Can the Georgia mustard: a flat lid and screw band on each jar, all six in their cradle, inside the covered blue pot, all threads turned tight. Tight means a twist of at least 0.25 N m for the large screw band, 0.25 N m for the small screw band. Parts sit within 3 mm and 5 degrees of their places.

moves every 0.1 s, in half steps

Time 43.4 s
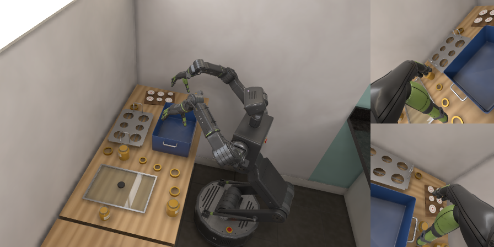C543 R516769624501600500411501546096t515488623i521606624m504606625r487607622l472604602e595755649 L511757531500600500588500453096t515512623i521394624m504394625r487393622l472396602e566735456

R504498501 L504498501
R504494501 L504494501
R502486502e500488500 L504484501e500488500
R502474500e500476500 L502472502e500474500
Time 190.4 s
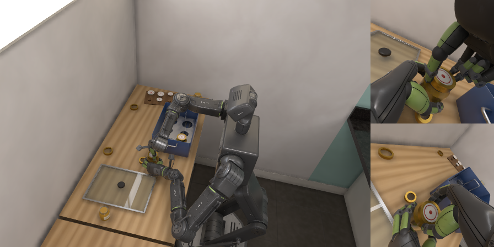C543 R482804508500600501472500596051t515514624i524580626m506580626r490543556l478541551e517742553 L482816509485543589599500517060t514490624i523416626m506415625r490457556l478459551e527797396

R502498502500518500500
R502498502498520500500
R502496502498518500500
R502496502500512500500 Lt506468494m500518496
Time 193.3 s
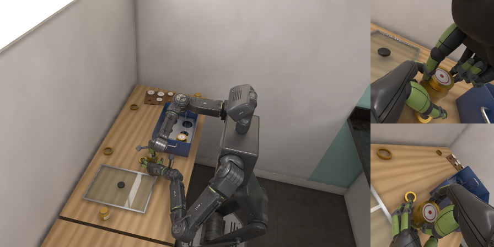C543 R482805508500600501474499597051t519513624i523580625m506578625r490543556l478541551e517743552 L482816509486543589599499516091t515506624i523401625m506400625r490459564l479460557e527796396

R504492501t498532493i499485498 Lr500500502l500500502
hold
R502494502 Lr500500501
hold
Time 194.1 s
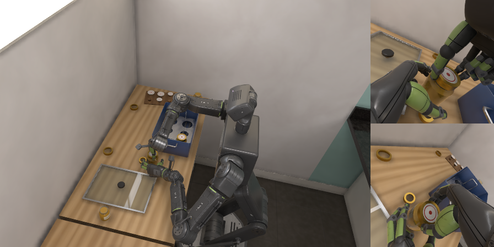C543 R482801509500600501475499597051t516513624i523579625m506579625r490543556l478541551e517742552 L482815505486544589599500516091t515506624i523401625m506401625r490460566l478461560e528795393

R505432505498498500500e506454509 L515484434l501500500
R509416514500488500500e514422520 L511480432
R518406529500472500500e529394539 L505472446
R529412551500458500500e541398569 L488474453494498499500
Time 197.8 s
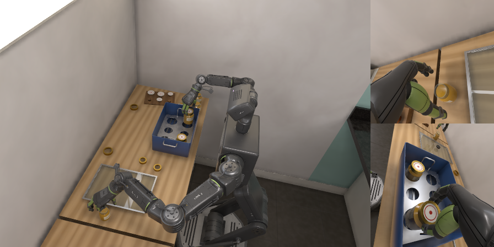C543 R533799602500600500433500426051t514513624i523580625m506580625r490543556l478541551e621752620 L429811430499600500595501531091t515506624i523401625m506401625r490460566l479461560e513757388

R501496494
L501498496
hold
hold
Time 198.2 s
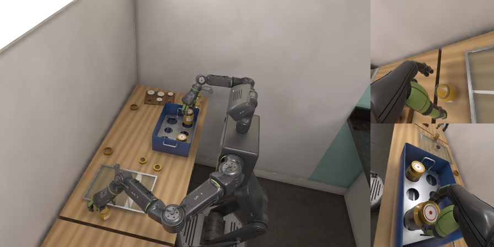C543 R533799602500600500433500426051t514513624i523580625m506580625r490543556l478541551e621752620 L429811430499600500595501531091t515506624i523401625m506401625r490460566l479461560e513757387

R498510498 L500510498t500495500i500505500m500505500
R494524499 L500524498500502500500t500487500i500513500m500513500
R496534499 L500534498t500488500i500512500m500513500
R500534498 L500534498t500489500i500505500m500511500
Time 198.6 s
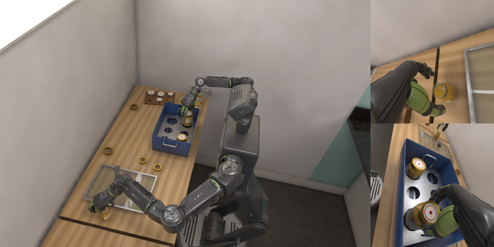C543 R532804602500600500433500426051t514513624i523580625m506580625r490543556l478541551e620752620 L429815430500600500595500530069t515495624i523412625m506412625r490460566l479461560e513759388

R502534500 L502526498502500498500t500493500i500504500m500504500r500500499l500500499
R502530500 L502516498t500497500i500504500m500502500r500501500l500499500
R502522500 L502508498500500500500t500491500i500506500m500504500r500500499l500500499
R502514500 Lt500501500i500501500m500501500r500500501l500500501
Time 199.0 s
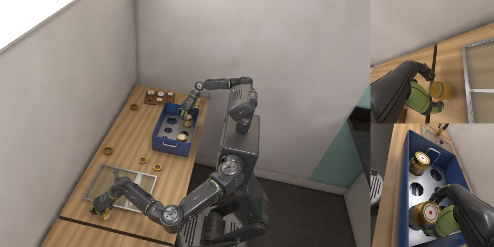C543 R532812602500600500433500426051t514513624i523580625m506580625r490543556l478541551e619751621 L429820430501600500595499530057t515488624i523417625m506417625r490460566l479461559e512761389

Lt500501500
R504498497
hold
Lr500500499
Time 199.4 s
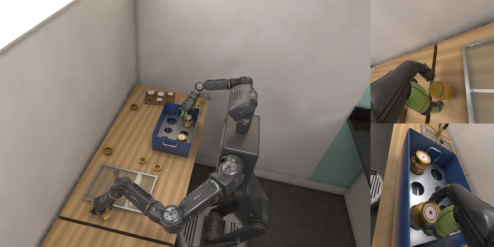C543 R532812602500600500433500426051t514513624i523580625m506580625r490543556l478541551e619751621 L429820430500600500595500530058t515489624i523417625m506417625r490460567l479461560e512761389

R502500498t501524495i499489498m501488497
Rt500508499i500496499m500496499
Rt500499500i500501500m500501500
Rt500497500i500504500m499503500
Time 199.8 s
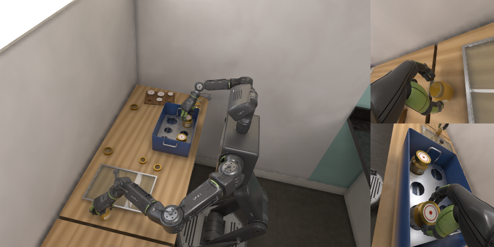C543 R532813602500600500433500426054t514512624i524580625m506580625r490543556l478541551e619751621 L429820430500600500595500530058t515489624i523417625m506417625r490460566l479461560e512761389

Rt500496500i500505500m500505500
Rt500488500i500513500m500514500r500499502l500500503
Rt501491500i500509500m500509500r500498506l500499503
Rt501495500i500505500r500499504l501498506
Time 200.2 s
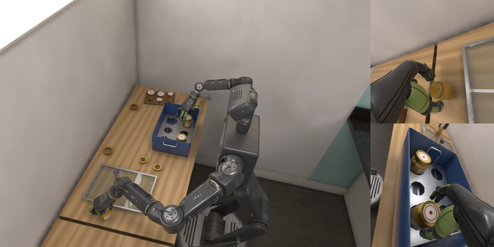C543 R532813602500600500433500426075t514502624i524591625m506592625r490542559l478541553e619751621 L429820430500600500595500530058t515489624i523417625m506417625r490460566l479461560e512761389

Rl500499504
Rt500501500r500500502l500500503 Lt500494500i500506500m500506500
Rm501500500l500500502 Lt500488500i500512500m500512500
R502496500r500500502 Li500512500m500512500
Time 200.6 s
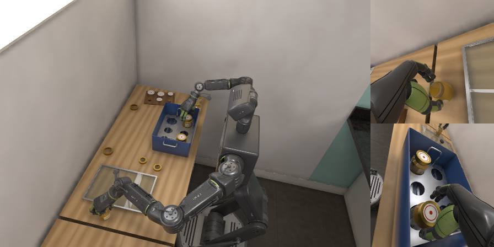C543 R532813602500600500433500426075t515502624i524592625m506592625r490541562l478540558e619751621 L429820430500600500595500530047t515484625i523422625m506423625r490460566l479461560e512761389

R502486500r500500502 Lt500489500i500512500m500512500
R502472500r500500502l500500501 Lt500501500i501500500m500499500
R502452498r500500502 Lt501490498i500504499m500503499r500500499l500500498
R502436498 L502496500t502478493i499508497m500508496r500500497
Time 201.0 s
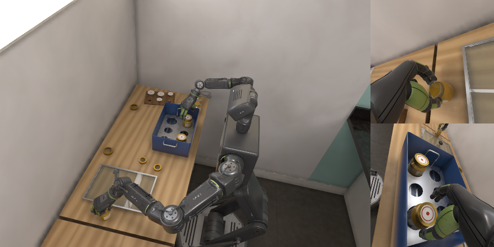C543 R532807602500600500433500426075t515502624i524592625m507592625r490541565l478540559e620751620 L429820430500600500595500530037t515480625i524428625m506428625r490460566l479461560e512761389

R502428500r500499501e502504500 L502484500t503471490i498513496m500513495l501500497
R502430500r500499501e496506501 L502468500t503473491i498514496r500500497e499482496
R502444500 L502448498t503473492i498517496m499515495r500500497l501499497
R502460498 L500432498t502473492r500500497
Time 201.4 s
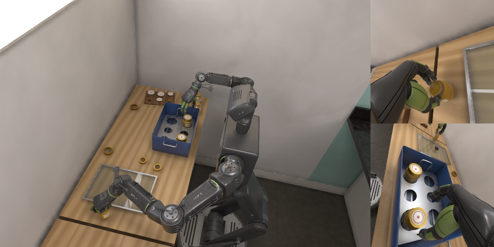C543 R532794602500600500433500426075t515502624i524592625m507592625r490540566l478540559e620752620 L429814430500600500595500530033t515477624i524428625m506429625r490460562l479461556e512758388

R502480500 L502428498r500500497l500500498
R502492500 L502430500r500500497l500500498
L502444500
L500460500t503471491m501513496r500499498l500499498
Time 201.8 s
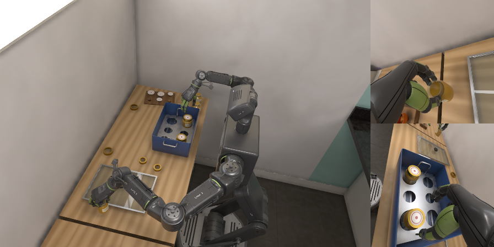C543 R532791602500600500433500426075t515502624i524592625m507592625r490540566l478540559e620752620 L429800430500600500595500530033t515477624i524429625m505431625r491460559l479460553e512754387

L502480500
R502498498
L502496498r499499499l500499499
hold
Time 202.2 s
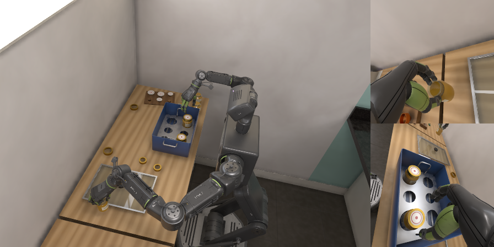C543 R532791602500600500433500426075t515502624i524592625m507592625r490540566l478540559e620752620 L429798430501600500595500530033t515477624i525429625m507430625r490459557l479459552e512753388

B500499500
Lr500499499 B501491500
B501479501
B502469501
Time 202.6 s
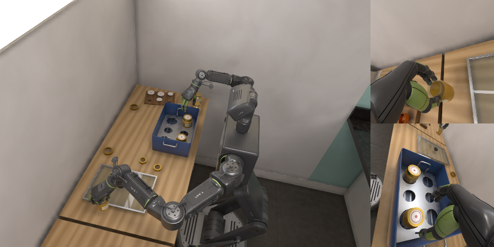C543 R532790604500600501433501426075t515502624i524592625m507592625r490540566l478540559e620752624 L429799432501600501595499530033t515477624i525429625m507430625r490458556l478458551e513753391

B502469501
B501479500
hold
hold
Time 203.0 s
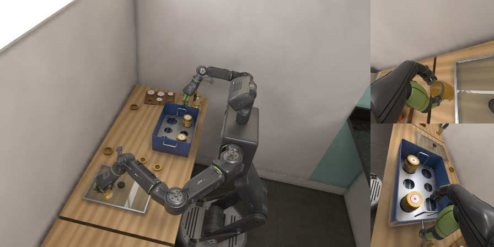C543 R534792618500600499433499426075t515502624i524592625m507592625r490540566l478540559e622752634 L431797446500600499595500530033t515477624i525429625m507430625r490458556l478458551e514753401

hold
hold
L502494512
hold
